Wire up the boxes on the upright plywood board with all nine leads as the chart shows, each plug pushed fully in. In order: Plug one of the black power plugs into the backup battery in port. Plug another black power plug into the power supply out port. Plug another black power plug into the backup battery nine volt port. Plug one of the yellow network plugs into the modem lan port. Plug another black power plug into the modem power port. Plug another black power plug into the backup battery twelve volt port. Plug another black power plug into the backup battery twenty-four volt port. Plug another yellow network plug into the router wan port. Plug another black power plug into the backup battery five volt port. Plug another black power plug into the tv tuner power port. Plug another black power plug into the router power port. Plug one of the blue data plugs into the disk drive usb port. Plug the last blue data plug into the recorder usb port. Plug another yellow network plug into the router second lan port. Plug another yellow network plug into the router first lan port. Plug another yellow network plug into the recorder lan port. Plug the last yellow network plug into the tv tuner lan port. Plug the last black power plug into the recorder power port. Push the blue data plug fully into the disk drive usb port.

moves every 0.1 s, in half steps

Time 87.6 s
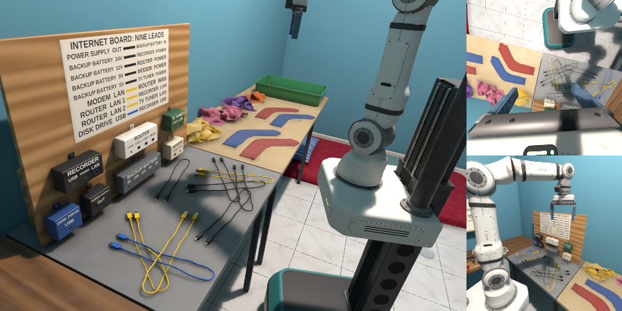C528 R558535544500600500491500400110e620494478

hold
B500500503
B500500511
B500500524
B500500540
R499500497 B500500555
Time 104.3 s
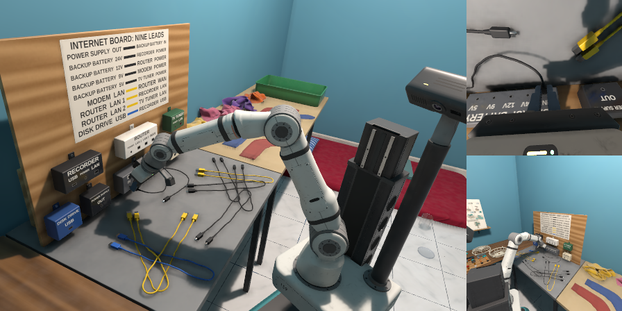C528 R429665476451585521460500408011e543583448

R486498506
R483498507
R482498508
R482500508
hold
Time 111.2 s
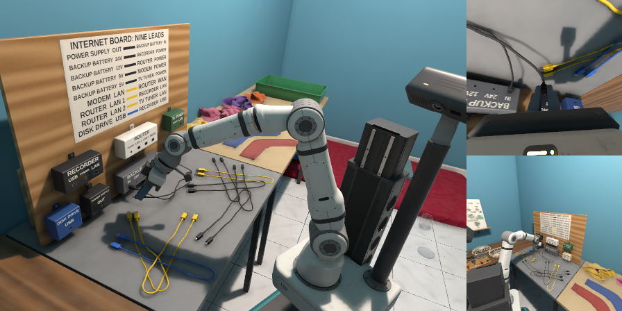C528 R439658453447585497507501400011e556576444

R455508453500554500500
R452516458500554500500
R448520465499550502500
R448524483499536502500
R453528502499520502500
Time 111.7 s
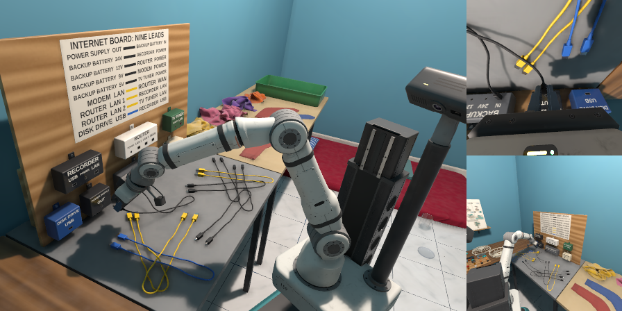C528 R426662443450584520464500407011e542583436

R466522509
R479512509
R490506506500500500500
hold
hold
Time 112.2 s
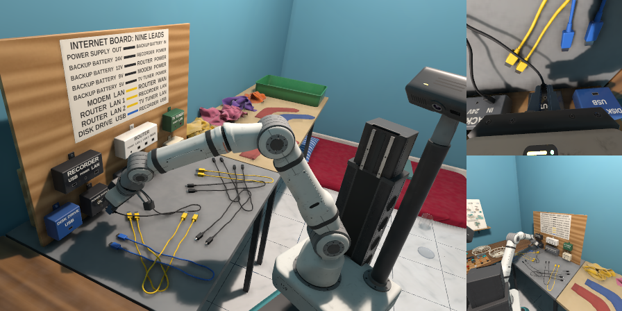C528 R420666445451584521460500408011e537586436

hold
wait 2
R494496503
R487494507
R485496508
R485498508
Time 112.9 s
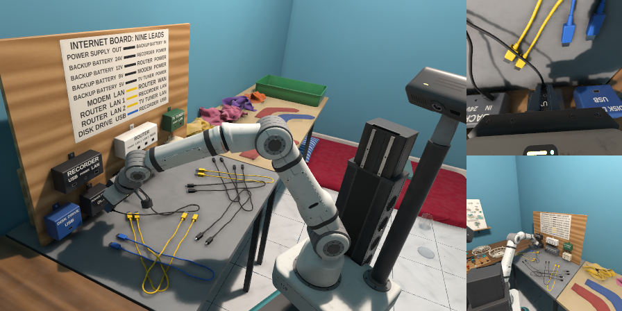C528 R418665446451584521461500408011e535587437

R485500508
R483500507
R479498509
R476498510
hold
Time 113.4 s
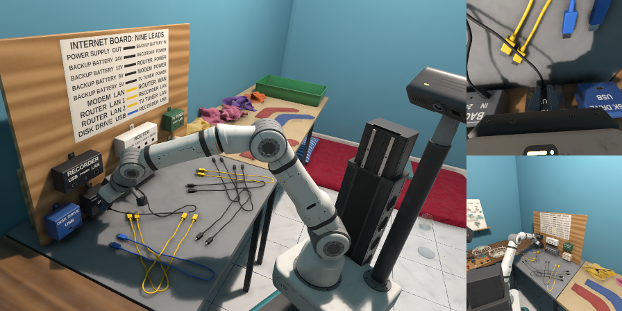C528 R415665447452585521460500408011e532590438

hold
R494498503
R497498501
hold
hold
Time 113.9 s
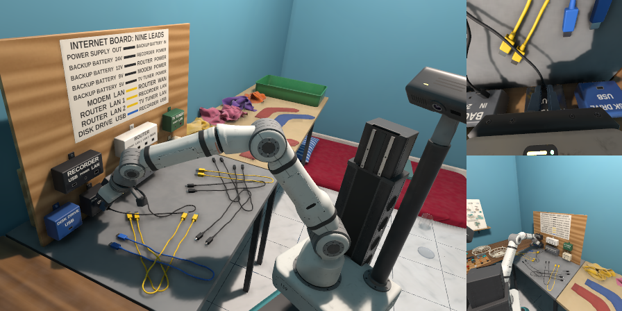C528 R415665447451585521460500408011e532590437

R497498501499500502510
hold
hold
hold
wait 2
R503498499
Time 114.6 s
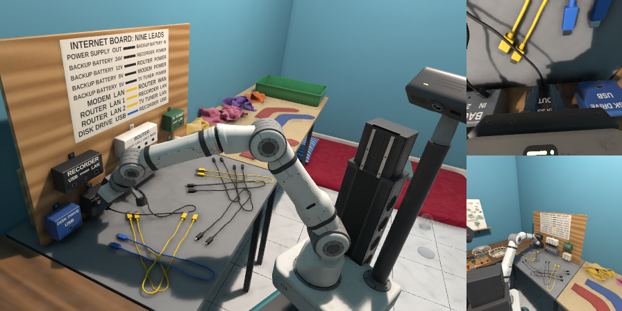C528 R414665447451584521460500408021e532590438

R506490497
R514480494
R534468491500498500500
R557462492500496500500
R580470507500490500500
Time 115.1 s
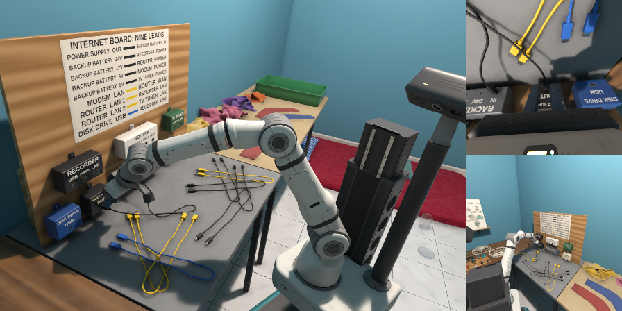C528 R422659446450584520462500408021e540584437

R591484529500484500500
R596496554500478500500
R595504569500474500500
R592510579501472498500
R588510581501470498500
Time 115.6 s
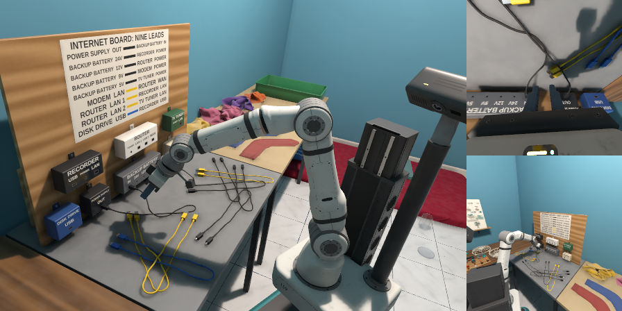C528 R446658461447584510482500402021e563574443

R587512583500470500500
R589512584500470500500
R588514581501470498500
R587514579501470498500
R585512578500472500500
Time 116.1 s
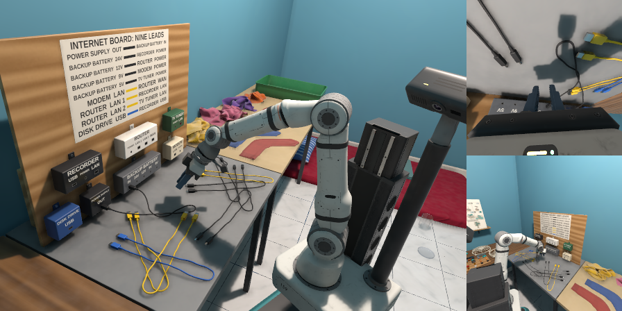C528 R470662483446584495509500400021e575571448

R579512572502474501500
R559510554503480499500
R536506535501486498500
R516504517
hold
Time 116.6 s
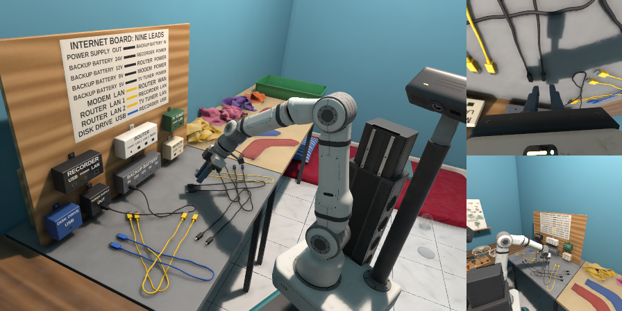C528 R483664496447584486525500403021e578571452

hold
hold
hold
R494514499
R488532496
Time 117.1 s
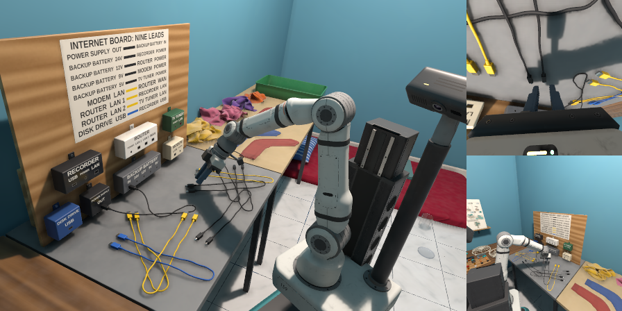C528 R483666496447584487525500403021e577571452

R480546494
R478550495
R481542497
R488526496
R495510497
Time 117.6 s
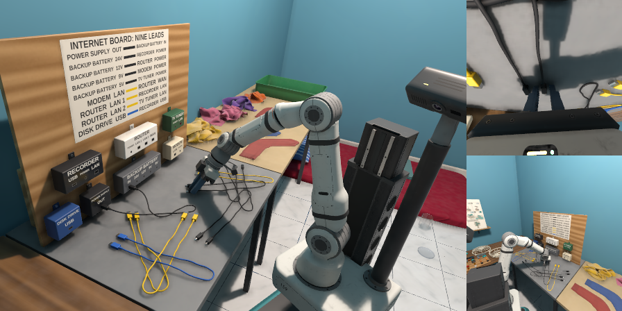C528 R478676494447584487525500403021e570573457

hold
hold
R500500500500500500479
hold
hold
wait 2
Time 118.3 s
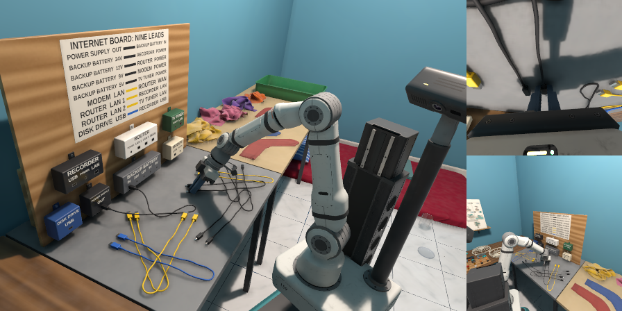C528 R478676494447584487525500403011e570573457

hold
hold
hold
R500486500
R497470501500502500500
R483454502500514500500
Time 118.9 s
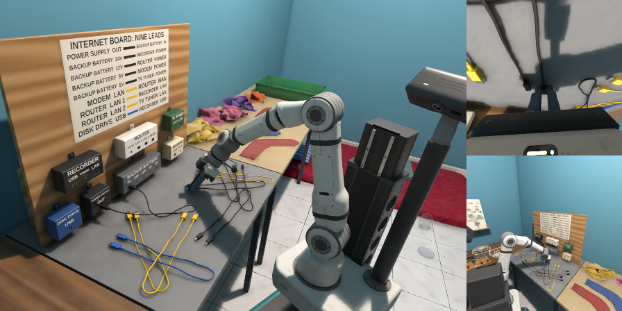C528 R478672494447584488523500403011e571573456

R464448508500526500500
R442454512501542498500
R427466513501554498500
R418478513500558500500
R419486516499558502500
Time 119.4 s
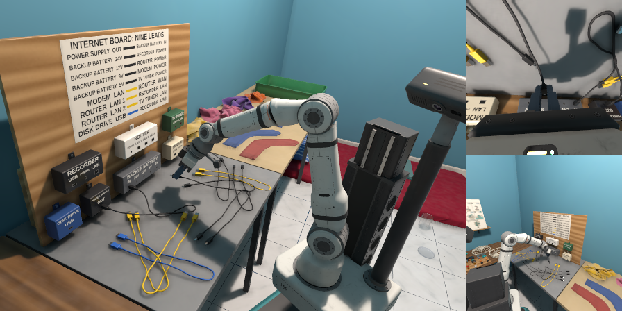C528 R460662497448585511480500402011e567573453

R424500518499546502500
R431512519499530502500
R447518519499516502500
R465518515
R482510508
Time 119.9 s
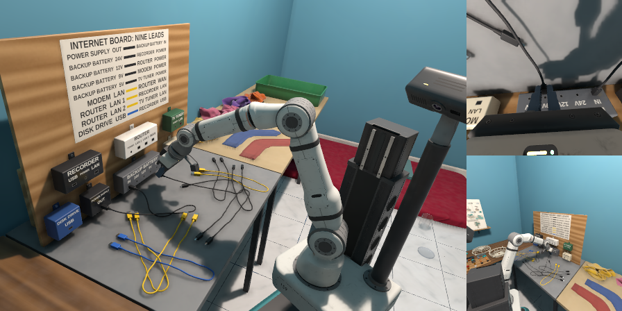C528 R446665502450584521461500408011e553579456

R494504503
hold
hold
hold
hold
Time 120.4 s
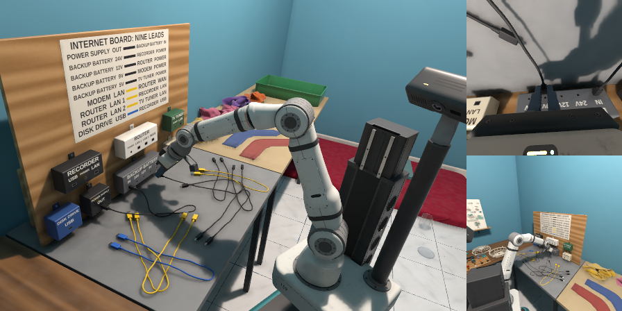C528 R445666502450584521461499408011e553579457

hold
hold
hold
hold
R491498504500502500500
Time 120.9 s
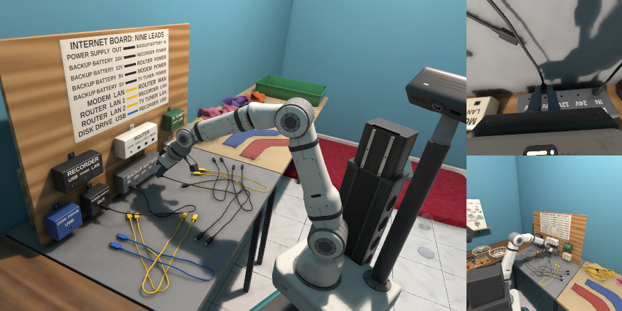C528 R445666502450584521461499408011e553579457

R485496508502502501500
R482498508
R485498508
R483500507
R483502507
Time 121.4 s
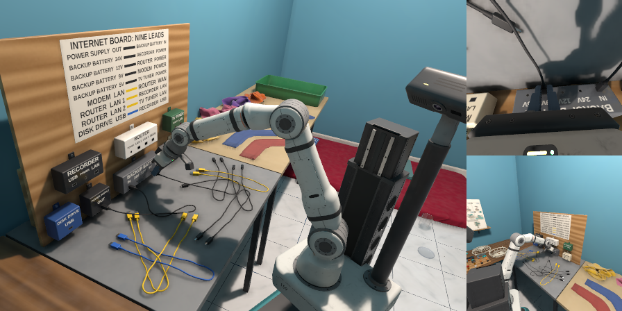C528 R441665504451584522460500408011e549581458

R479500509
R476500510
R479500509
hold
R491500504
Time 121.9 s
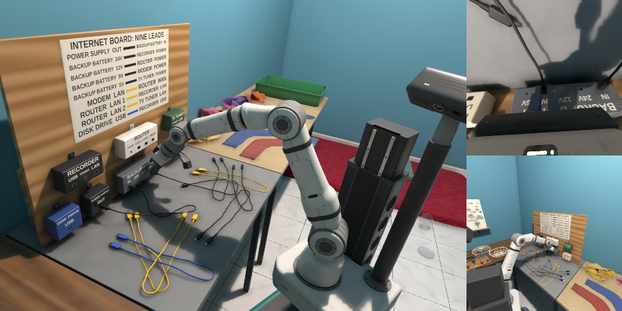C528 R440665505452585521460500408011e547582459

R495500502
hold
hold
R496500503499500502513
hold
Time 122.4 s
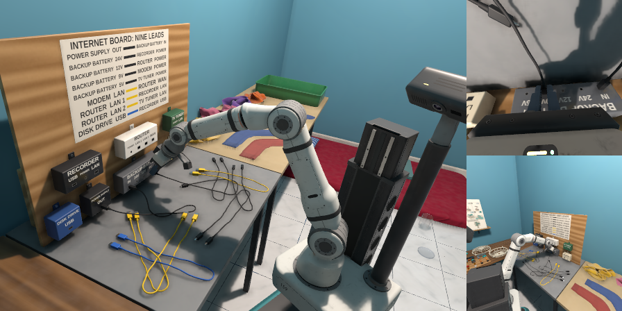C528 R440665505451584521460499408011e548582459

hold
R496500503502500501500
hold
hold
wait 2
R501498498
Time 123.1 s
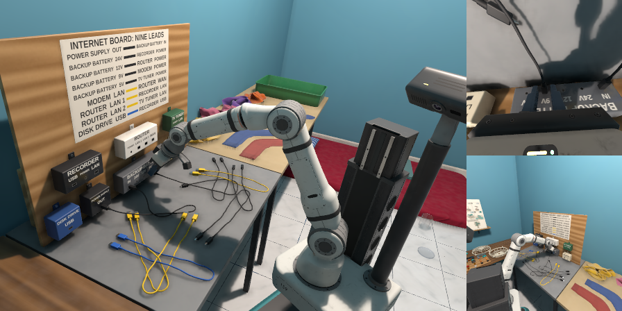C528 R439665505450584522460500408024e548582459

R506490497
R514480494
R535468489
R557462487500498500500
R580470500500492500500
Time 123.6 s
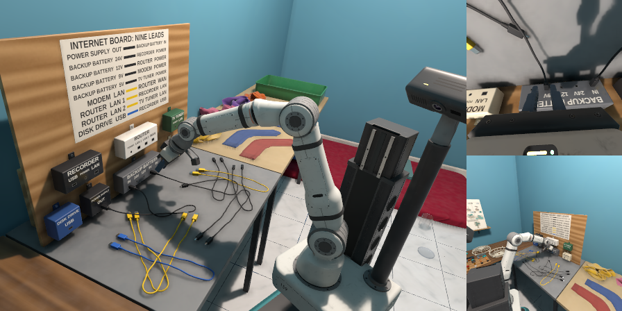C528 R448658503450584521461500408024e555578456

R593486521500486500500
R597502548500482500500
R594512566498478499500
R590518578499474497500
R589518580501474498500
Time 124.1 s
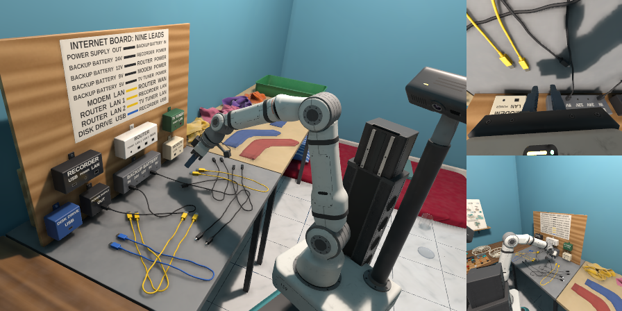C528 R474660518447584510480500402024e570573458

R585518578502474501500
R578518571500476500500
R559514554501482498500
R538510534501490498500
R518504517
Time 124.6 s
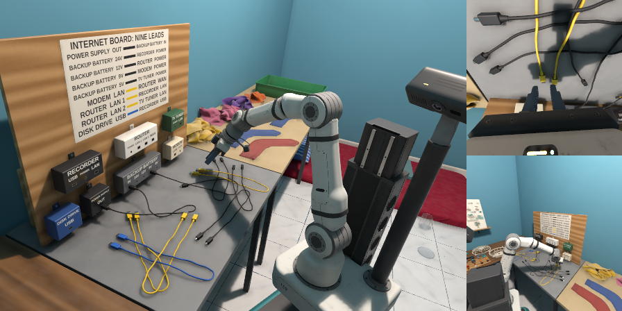C528 R489664533445584502496500400024e573575466

R506500506500498500500
hold
hold
hold
R491516500501498498500
R484532500501496498500
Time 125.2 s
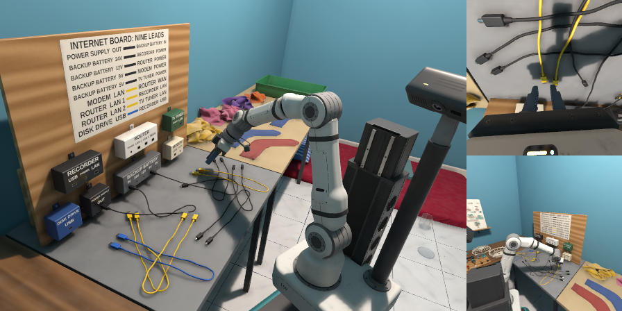C528 R489665533446584502497500400024e572575467

R477546501500496500500
R474550502502496501500
R479542500
R487526500
R496510500
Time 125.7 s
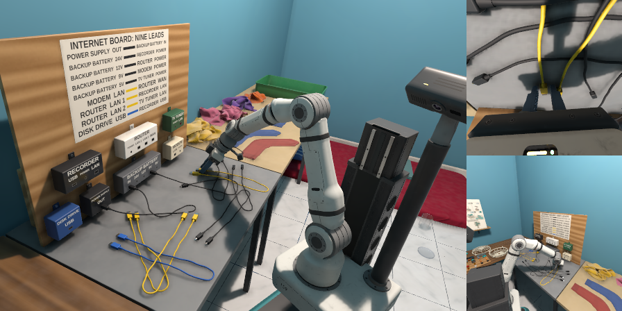C528 R484676533446584501500501400024e566578472

hold
hold
R500500500500500500476
hold
hold
hold
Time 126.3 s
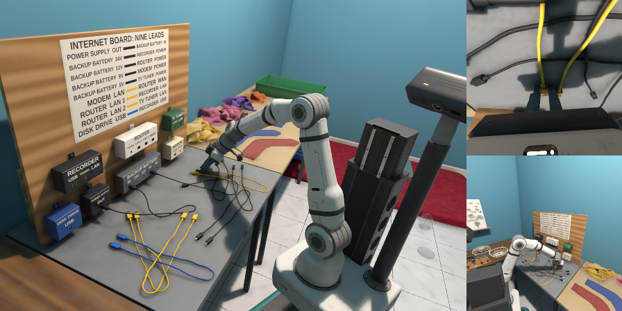C528 R484676533446584500500500400015e566579472

hold
hold
hold
hold
R499486502
R496470503500502500500
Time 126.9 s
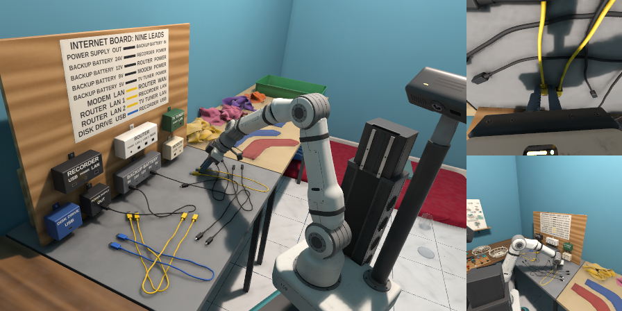C528 R483674534446584501500501400014e566578472

R486452504500512500500
R471446507500524500500
R452454513500540500500
R437470521499550502500
R431490522501542503500
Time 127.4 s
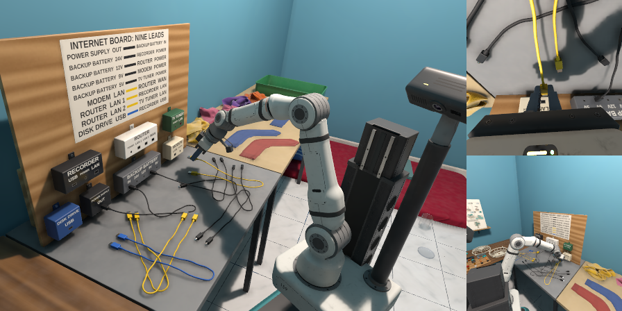C528 R472663537448584517469500405014e565577468

R438506523501528503500
R454514518500514500500
R471514512
R487508507
hold
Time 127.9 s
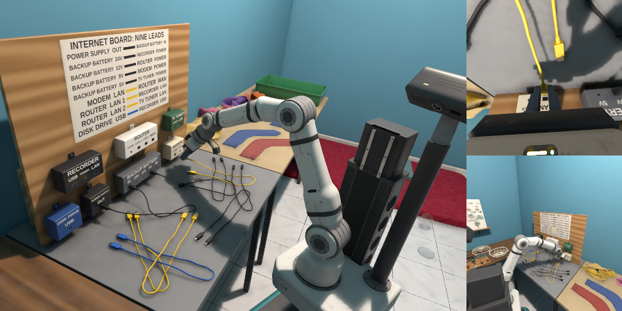C528 R463666541450584522461500408014e557582471

hold
R500500500
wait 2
R491496504501502503500
R481496510
R479498509501500503500
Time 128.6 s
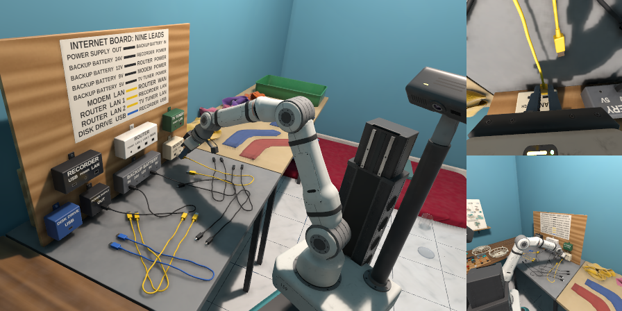C528 R461666542449583522460500408014e556582472

R483500507
R486498506
R486500506
R486500506
R482500508
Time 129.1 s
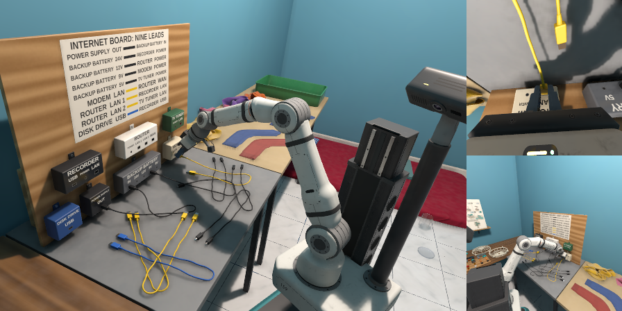C528 R457665543449583522460500408014e553584474

R482500508
R479500509
R483500507
R486500506
R491500504
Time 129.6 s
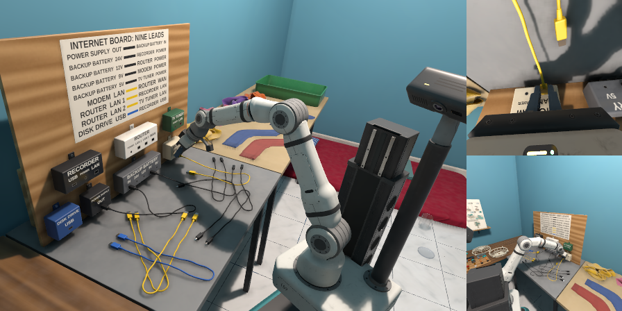C528 R456665544450584522460500408014e552585475

R495500502
hold
hold
hold
R495500502501500503510
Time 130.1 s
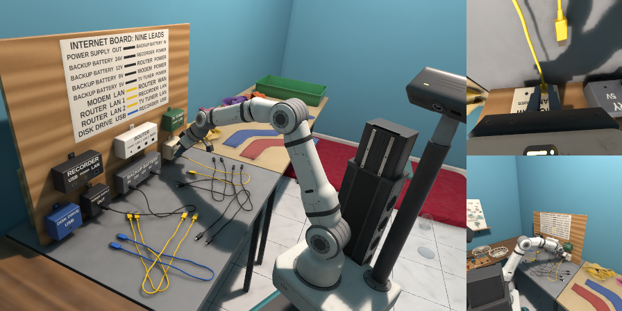C528 R456665544449583522460500408014e552585475

R495500502501500503507
hold
hold
hold
hold
R500500500500500500500
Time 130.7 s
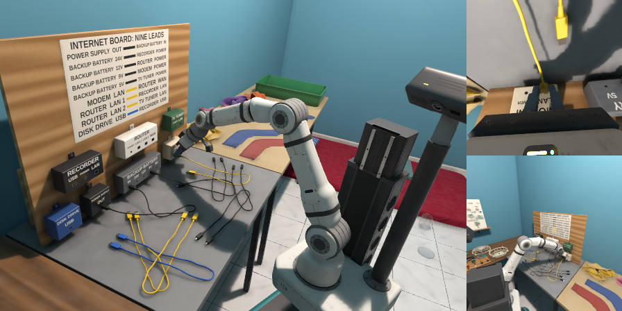C528 R456665544448583522460500408021e552585475

hold
hold
R506492497
R513482493
R531468485500498500500
R545462474500494500500
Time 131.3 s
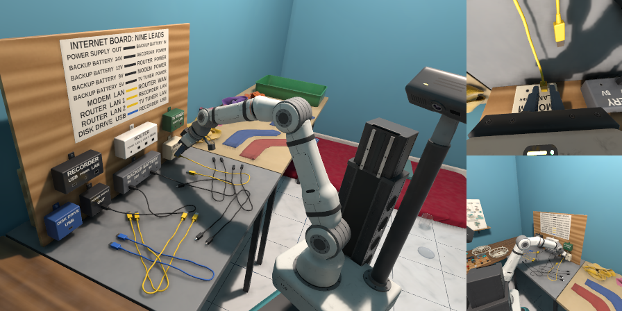C528 R459662542448583522461500408021e555582472

R557466458500484500500
R554478445500472500500
R539490437499456497500
R521500432499444497500
R507508431499436497500
